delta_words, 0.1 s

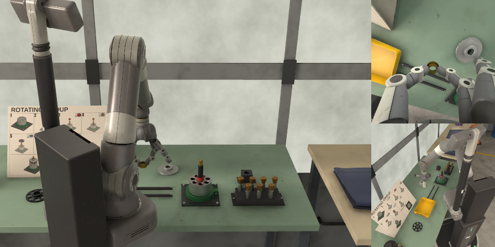R -168 992 1690, 0 100 1, 92 0 40, 18, tips 0 -22 175, 30 103 173, 0 19 177, -30 101 174. Camera 1088, 0 44 90, 100 -1 0

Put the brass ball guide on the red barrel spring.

R right 44 up 22 near 20 ccw 2 close 15t500509497i500495502m500486495r500497501
